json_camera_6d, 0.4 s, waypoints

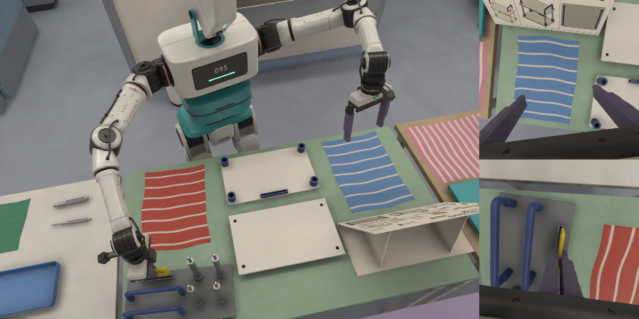R -283 366 1065, 5 59 81, -9 -80 59, 4. L 429 -102 1133, 13 69 71, -90 38 -21, 128. Base. Camera 1142, -5 -58 -81
{"right": {"position": [-0.283, 0.366, 1.065], "rotation": [-0.994, 0.106, -0.011, -0.092, -0.803, 0.589], "gripper": 0.004}, "left": {"position": [0.429, -0.102, 1.133], "rotation": [0.419, 0.609, -0.673, -0.899, 0.384, -0.212], "gripper": 0.128}, "base": [0.000, 0.000, 0.000]}

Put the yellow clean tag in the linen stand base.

{"right": {"position": [-0.293, 0.266, 1.105], "rotation": [-0.994, 0.107, -0.008, -0.091, -0.804, 0.587], "gripper": 0.000}, "left": {"position": [0.429, -0.102, 1.133], "rotation": [0.419, 0.609, -0.673, -0.899, 0.384, -0.212], "gripper": 0.128}, "base": [0.000, 0.000, 0.000]}
